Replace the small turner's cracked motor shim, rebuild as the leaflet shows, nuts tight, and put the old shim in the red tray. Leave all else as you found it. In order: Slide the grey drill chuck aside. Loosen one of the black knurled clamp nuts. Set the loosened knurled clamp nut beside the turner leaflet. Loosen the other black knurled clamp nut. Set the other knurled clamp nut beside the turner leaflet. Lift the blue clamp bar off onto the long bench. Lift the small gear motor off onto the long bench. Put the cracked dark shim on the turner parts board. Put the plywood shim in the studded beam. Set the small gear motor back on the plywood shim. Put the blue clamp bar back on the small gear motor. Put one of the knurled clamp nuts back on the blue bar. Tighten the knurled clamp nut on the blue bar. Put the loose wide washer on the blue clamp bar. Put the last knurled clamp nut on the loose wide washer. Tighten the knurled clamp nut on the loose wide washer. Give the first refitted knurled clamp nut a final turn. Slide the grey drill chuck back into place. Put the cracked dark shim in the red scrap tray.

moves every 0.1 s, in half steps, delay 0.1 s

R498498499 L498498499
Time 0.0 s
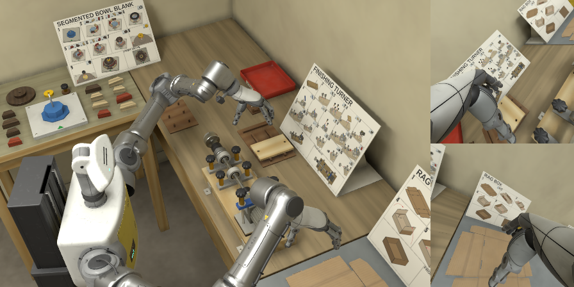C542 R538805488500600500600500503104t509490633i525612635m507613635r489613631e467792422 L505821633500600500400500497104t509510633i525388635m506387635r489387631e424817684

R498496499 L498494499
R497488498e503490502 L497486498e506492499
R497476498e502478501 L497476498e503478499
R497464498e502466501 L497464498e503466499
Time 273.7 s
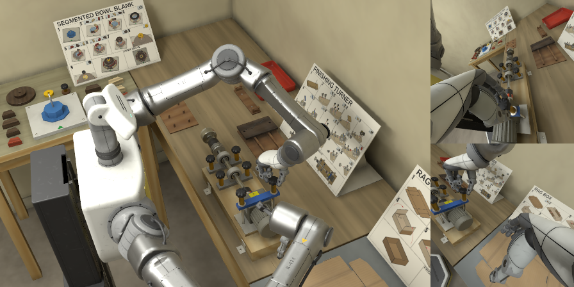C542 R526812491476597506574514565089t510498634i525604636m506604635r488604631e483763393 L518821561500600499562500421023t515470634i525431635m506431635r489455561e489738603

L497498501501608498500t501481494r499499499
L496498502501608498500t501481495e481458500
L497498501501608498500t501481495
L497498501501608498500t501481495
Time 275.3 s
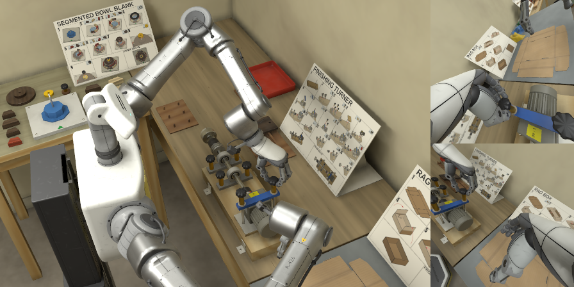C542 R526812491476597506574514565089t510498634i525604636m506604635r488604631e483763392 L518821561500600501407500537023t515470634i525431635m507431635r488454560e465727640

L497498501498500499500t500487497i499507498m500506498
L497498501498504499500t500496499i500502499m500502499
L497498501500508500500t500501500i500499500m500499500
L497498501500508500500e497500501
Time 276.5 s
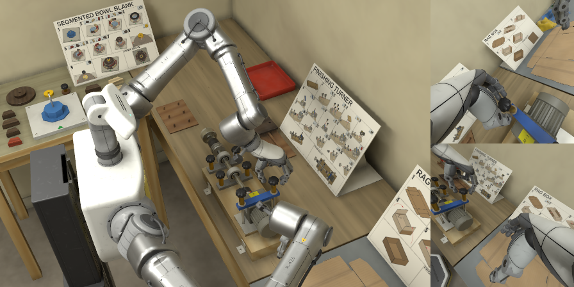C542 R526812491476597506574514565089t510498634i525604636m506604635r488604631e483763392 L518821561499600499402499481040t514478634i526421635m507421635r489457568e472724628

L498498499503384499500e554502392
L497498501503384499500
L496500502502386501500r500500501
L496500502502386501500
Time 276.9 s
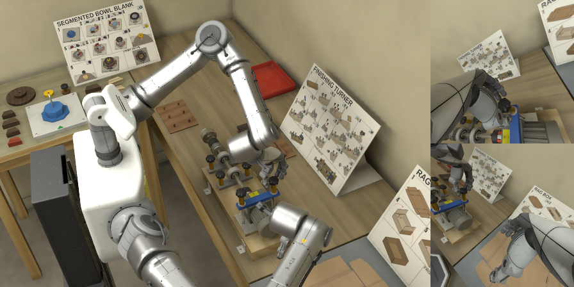C542 R526812490476597506574514565089t510498634i525604636m506604635r488604631e483763393 L518821561500600499447499415041t514478634i526421635m507421635r489457571e481726610

L497500501502386501500e534536444
L497500501502386501500
L497500501501386503500
L496500502501386503500
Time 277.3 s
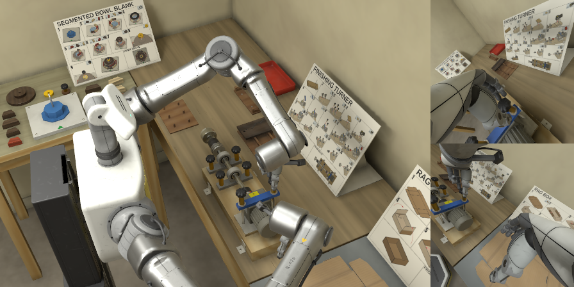C542 R526812491476597506574514565089t510498634i525604636m506604635r488604631e483763393 L518821561501600500527500404041t514478634i526421635m507421635r489457571e487734602

L498500503499386502500
L498500503500386500500e511542521
L498500503500386500500
L497498501499386502500
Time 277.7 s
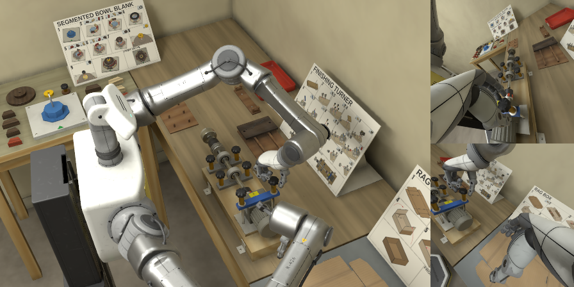C542 R526812491476597506574514565089t510498634i525604636m506604635r488604631e483763393 L518821561500600501589500454041t514478634i526421635m507421635r489457571e489742606

L497498501497386501500
L498500503498384499500e480518575
L497500505498394499500t500498500i500502500m500502500
L498496503497434501500t501495500i500505500m500505500
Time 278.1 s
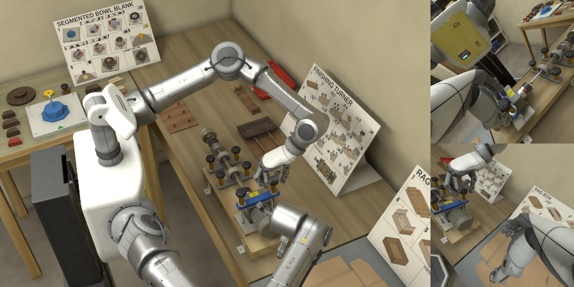C542 R526812491476597506574514565089t510498634i525604636m506604635r488604631e483763392 L518821561500600502595499532040t514478634i526421635m507421635r489457571e486745620

L497496501496474500500t501495500i500505500m500505500
L498498499496492500500t501495500i500505500m500505500
Lt501496500i500505500m500505500
L498500503500504500500t501496500i500505500m500505500
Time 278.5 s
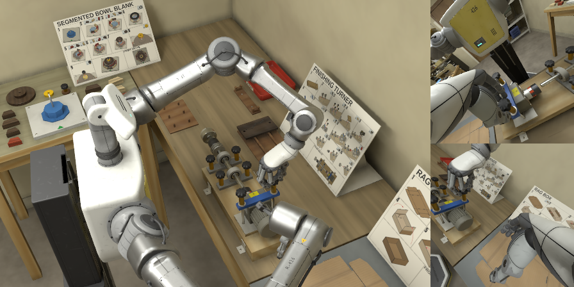C542 R526812490476597506574514565089t510498634i525604636m506604635r488604631e483763392 L518821561500600500590500543027t515472634i526429636m507429636r489457571e484745624

L496498502500512500500t500501500i500505500m500505500
L496498502500528500500t500499500i500501500m500501500
L497500501500536500500t502482495i499508497m500507496r500500498
L497500501500526500500t504467488i498516494m500515493r500500497
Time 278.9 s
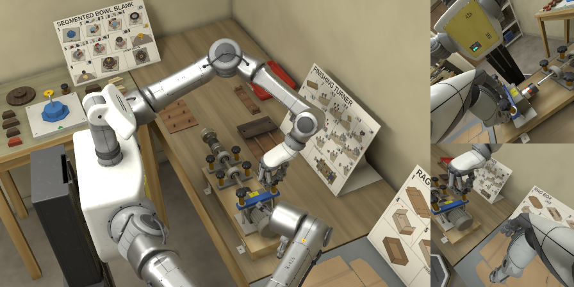C542 R526812491476597506574514565089t510498634i525604636m506604635r488604631e483763392 L518821560500600500597501525023t515470634i526430635m507432635r489457570e486746620

Lt505459482i497521492m499519491r500500497
Lt504462483r500500497
Lt504461483i496522492m499519491r500500497
L496498502501506498500t504461483r500500497
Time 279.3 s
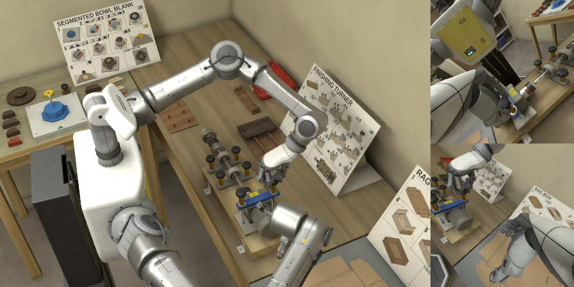C542 R526812491476597506574514565089t510498634i525604636m506604635r488604631e483763393 L518821561500600500597501523021t515469634i526431635m506433635r489457567e486746619

L496498502501526498500t504461483r500499497e508496475
L496498502500546500500t504461483m500518492r500499497
L496498502500556500500t504461482r500499497
L496498502500558500500t504461482
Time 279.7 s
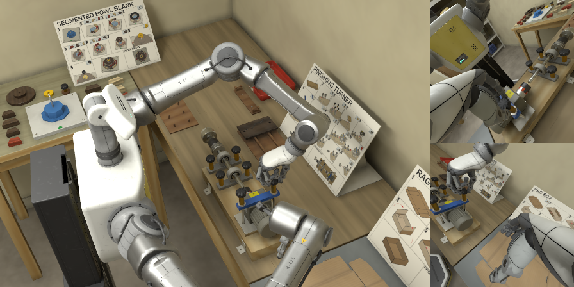C542 R526812490476597506574514565089t510498634i525604636m506604635r488604631e483763392 L518821560500600500600500496021t515469634i525431635m507433635r489456563e488745614

L496498502500558500500t504461482r500499498
L498498503500558500500t504461482
L498498503501558498500t504461482r500498499e506486464
L496498502501558498500t504461482
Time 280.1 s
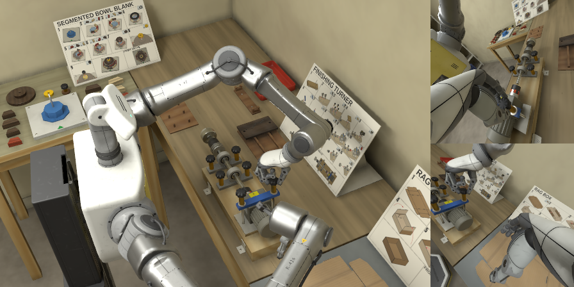C542 R526812491476597506574514565089t510498634i525604636m506604635r488604631e483763393 L518821560500600499590500455021t515469634i525430635m507432635r489454561e489743607

L498498503501558498500t504461482
L498498503500558500500t504461482
L498498503500558500500t503461482
L498498503501558498500t503461482
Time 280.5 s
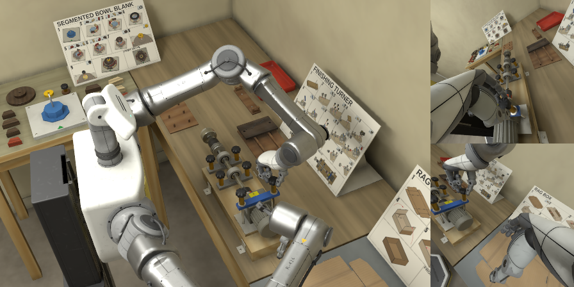C542 R526812491476597506574514565089t510498634i525604636m506604635r488604631e483763393 L518821561499600499564500423021t515469634i525430635m507433635r489453560e489739603

L498498503501558498500t503461482
L499498502500558500500t503461483e493476489
L499498502500558500500t503461483
L499498502501554498500t503461483
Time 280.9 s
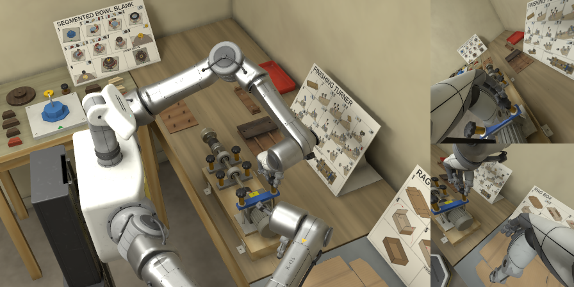C542 R526811491476597506574514565089t510498634i525604636m506604635r488604631e483763393 L518821561499600500527500404021t515469634i525430635m507433635r489453560e487734602

L499498502498540499500t503461482
L499498502498528499500t503461482
L499498502500522500500t503461483
L499498502500520500500t503461483
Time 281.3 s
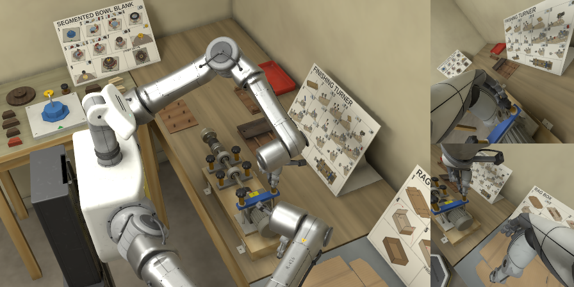C542 R526812491476597506574514565089t510498634i525604636m506604635r488604631e483763393 L518821561500600500504500400021t515469634i525430635m506433635r489453560e486732602

L499498502500520500500t503461483
L499498502498520499500t503461483
L499498502498520499500t502461483
L499498502500520500500t502461483
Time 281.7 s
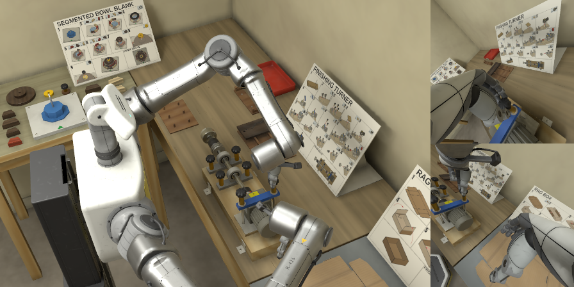C542 R526812491476597506574514565089t510498634i525604636m506604635r488604631e483763393 L518821561500600500491500400021t515469634i525430635m506433635r489453560e485731604

L499498502500522500500t502461483m499517492
L497498501498522499500t502461482
L497498501498522499500t502461482
L497498501500520500500t502461482
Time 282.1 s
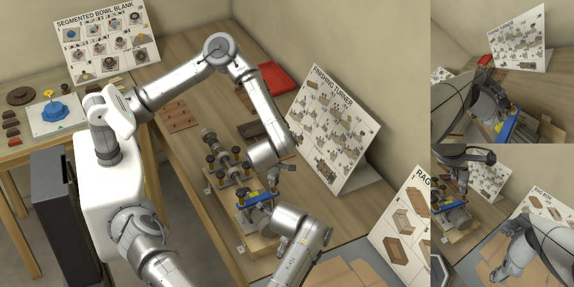C542 R526812491476597506574514565089t510498634i525604636m506604635r488604631e483763393 L518821561500600500475500403021t515469634i525430636m505433635r489453560e484729605

L497498501500520500500t502461482
L497498501500522500500t502461482
L496498502498522499500t501462483i498523491
L496498502498522499500t501462483
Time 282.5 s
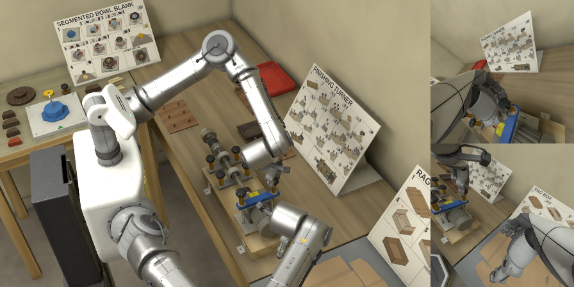C542 R526812491476597506574514565089t510498634i525604636m506604635r488604631e483763393 L518821561500600500462500407020t516468634i526431635m504433635r489453560e484728606

L497498501500522500500t501462482
L498498503500522500500t501462483i496521492
L498498503500522500500t501462483
L498498503498522499500t500462483
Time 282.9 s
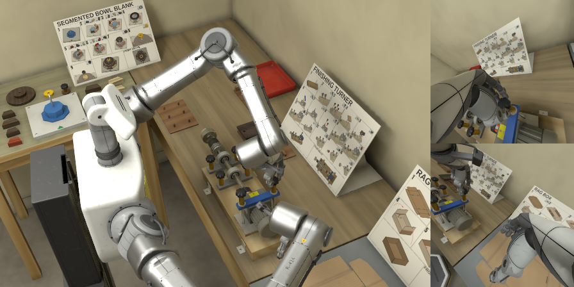C542 R526812491476597506574514565089t510498634i525604636m506604635r488604631e483763393 L518821560500600500450500414019t516468633i527432635m504433635r489453560e483727608

L498498503498522499500t500462483
L498498503500522500500t500462483
L498498503500522500500t500462483e493492507
L498498503500526500500t500462483
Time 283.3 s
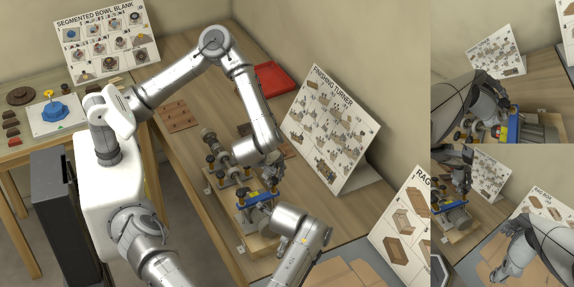C542 R526812491476597506574514565089t510498634i525604636m506604635r488604631e483763393 L518821560500600500440500420019t516468633i527432635m504433635r489453560e481726610

L498498503498540499500t500462483m502517492
L498498503498550499500t500462483
L498498503500542500500t500462483
L498498503500530500500t499462483
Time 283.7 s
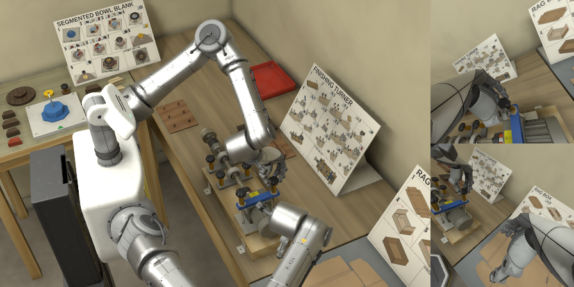C542 R526811491476597506574514565089t510498634i525604636m506604635r488604631e483763393 L518821561500600501420500441019t516468633i527432635m505433635r489453560e479724616

L497498501500494500500t499462483
Lt499462483
Lt499462483
L499498502498502499500t499462483
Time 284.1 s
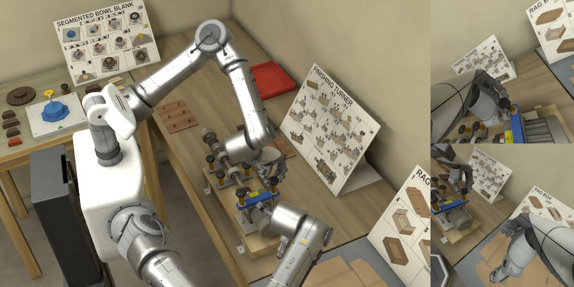C542 R526812491476597506574514565089t510498634i525604636m506604635r488604631e483763393 L518821561500600501423500436020t516468633i528432635m505432635r489453560e479725615

Lt499462483
L499498502498506499500t499462483
L499498502500522500500t499462483
L499498502500536500500t499462483
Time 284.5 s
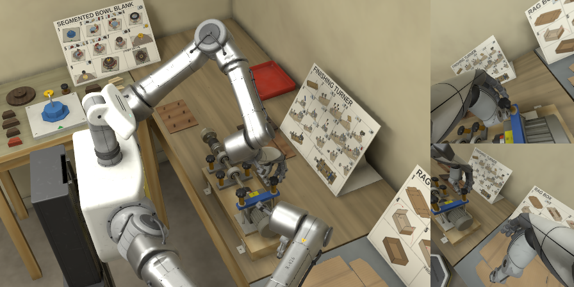C542 R526812491476597506574514565089t510498634i525604636m506604635r488604631e483763393 L518821561500600501417501444020t516468633i528432635m505432635r489453560e478725616

L499498502500544500500t499462483
L499498502498542499500t499462483i495521492
L500498500498528499500t499462483i495522491
Lt499462483i495523491
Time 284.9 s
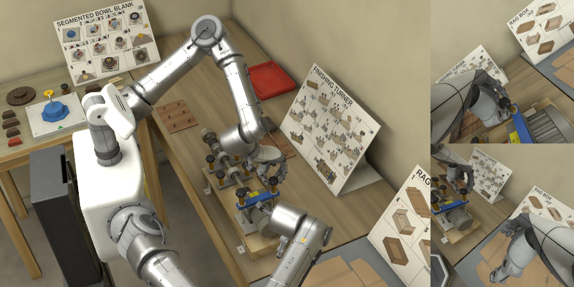C542 R526811491476597506574514565089t510498634i525604636m506604635r488604631e483763393 L517821561500600500408501461020t516468634i527430636m504433635r489453560e476725622

Lt499462483
Lt499462483
L497498501500500500500t498462483
Lt498462483
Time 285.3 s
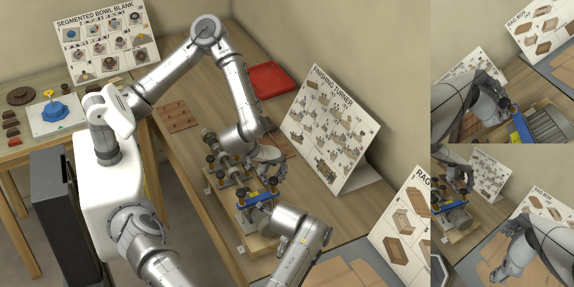C542 R526812491476597506574514565089t510498634i525604636m506604635r488604631e483763393 L517821561501600500408501460020t516468633i526430636m504433635r489453560e476725622

Lt498463483i496525490
Lt498463483
L496498502500500500500t498463483
Lt498463483
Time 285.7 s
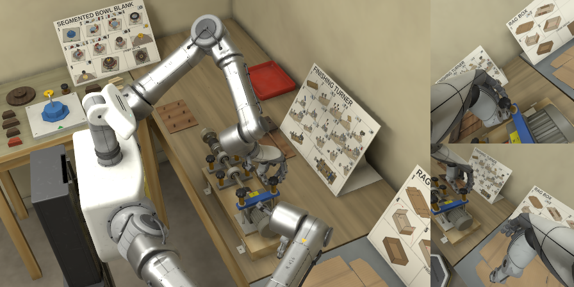C542 R526812491476597506574514565089t510498634i525604636m506604635r488604631e483763393 L517821561501600501409501458020t516468633i526430636m504433635r489453560e476724622

Lt497463483
Lt497463483
Lt499468487i496521492m502515493
L499498502500502500500t498486496i498509498m501506498
L500498500499498502500t500501500i500501500m499500500
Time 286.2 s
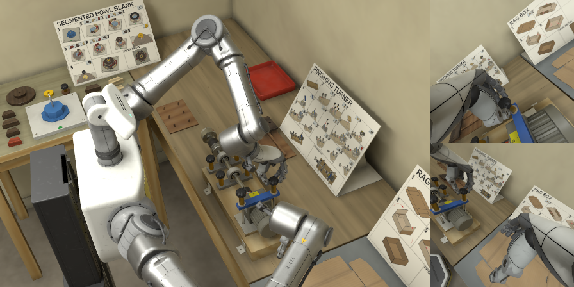C542 R526812491476597506574514565089t510498634i525604636m506604635r488604631e483763393 L517821561501600501409501458021t516468634i526429636m505433635r489453560e476724621

L501500498497494501500i500499500
L500500500498492499500m500499500
L498500499500492500500t500500499i500499500m501498500
L498500499500492500500t500501500i500498500m501497500
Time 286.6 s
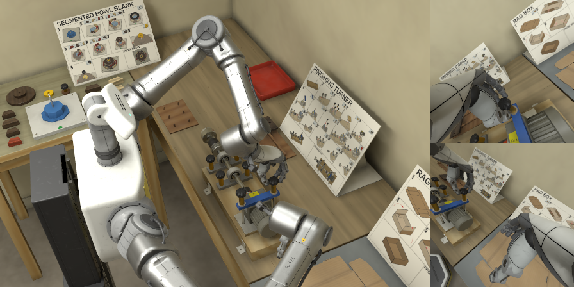C542 R526812491476597506574514565089t510498634i525604636m506604635r488604631e483763393 L517821561500600500412500453025t515471634i526428636m504432635r489453560e477725620

Lt499505500i500494500m501492500r500501502
L497498501t499509500i499491499m501488500r500502505
L497486501t499509500i499492499m503486499r500501506
L497470501t499505500i500496500m502493500r500501506
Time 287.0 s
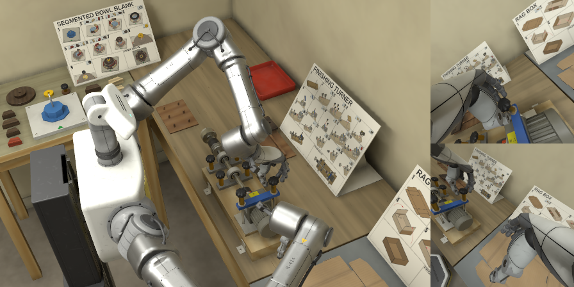C542 R526812491476597506574514565089t510498634i525604636m506604635r488604631e483763393 L518819561500600500413500451046t514480634i526418635m506417635r489455566e477724620

L496462502m501499500r500501505
L496464502m500502501r500502504
L497476501
hold
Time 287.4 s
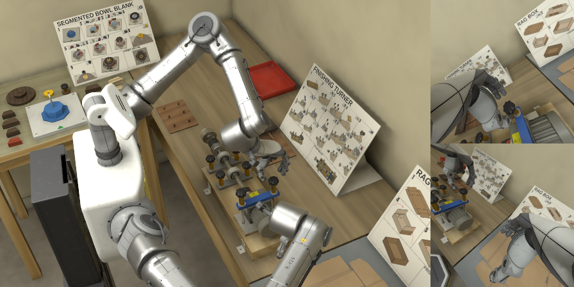C542 R526811491476597506574514565089t510498634i525604636m506604635r488604631e483763393 L518814561500600500413500451046t513481634i526418636m506418635r489457571e474721621

hold
hold
L493498500500482500500
L485498498500460500500
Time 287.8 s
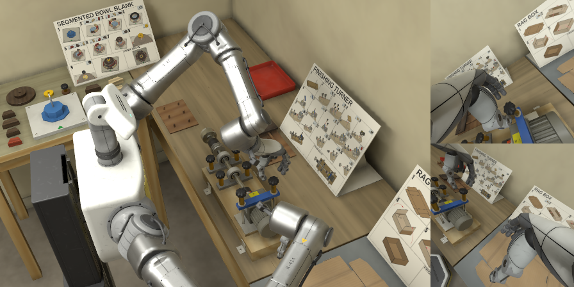C542 R526812491476597506574514565089t510498634i525604636m506604635r488604631e483763393 L517814560500600500415500447046t513481634i526418636m506418636r489457571e474721620

L479498492500436500500
L474500489500418500500e529504429
L471500489502408501500
L470498488502406501500
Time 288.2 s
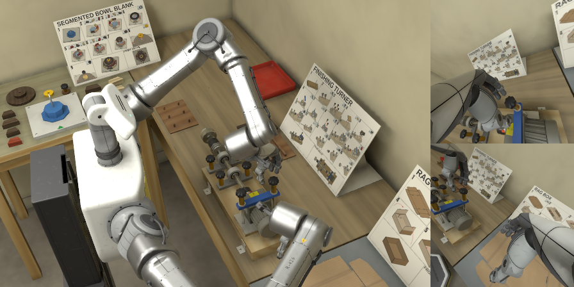C542 R526812490476597506574514565089t510498634i525604636m506604635r488604631e483763393 L512813558500600500463500407046t513481634i526418636m506418636r489457571e480721607

L469498490500404500500
L469498490500404500500
L470500491499404502500e520528479
L470500488499404502500e515524491
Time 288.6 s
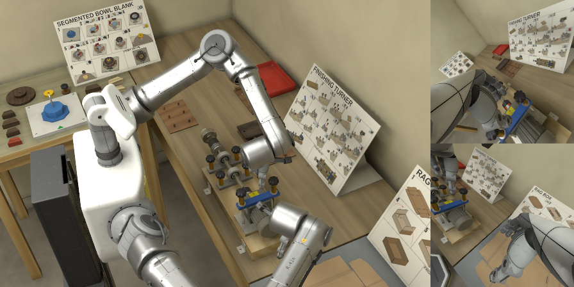C542 R526812491476597506574514565089t510498634i525604636m506604635r488604631e483763393 L507813556501600500522500402046t513481634i526418636m506418636r489457571e484726600

L469498490499404502500
L469498490499404502500
L470500491499404502500
L470500491499404502500e499518539
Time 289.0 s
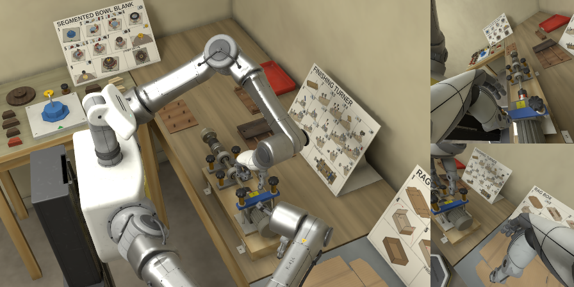C542 R526812491476597506574514565089t510498634i525604636m506604635r488604631e483763393 L500813553501600501584500446046t513481634i526418636m506418636r489457571e485731604

L469500490497404501500e491510549
L470498488497404501500
L471498489497406501500
L472498492497414501500
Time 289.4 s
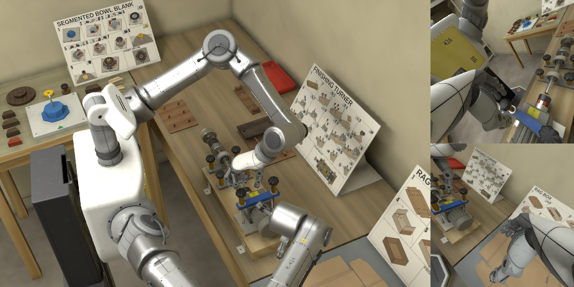C542 R526812491476597506574514565089t510498634i525604636m506604635r488604631e483763393 L495813551501600501599499511046t513481634i526418636m506418636r489457571e482731615

L477498495497432501500
L483498497497452501500
L490506496497480501500
L496516500497504501500
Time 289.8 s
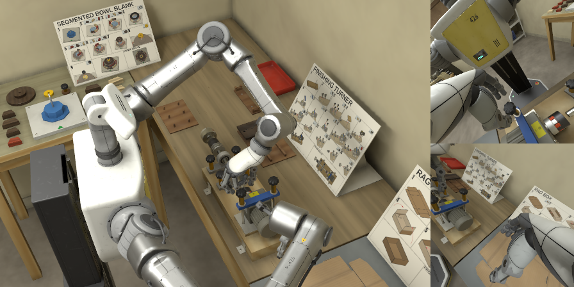C542 R526811491476597506574514565089t510498634i525604636m506604635r488604631e483763392 L492814550500600501593500537046t513481634i526418636m506418636r489457571e479731623

L497524501499518502500e516514482
L499530502500524500500
L497526501500522500500
L496518502500516500500t500499501i500502500m500502500
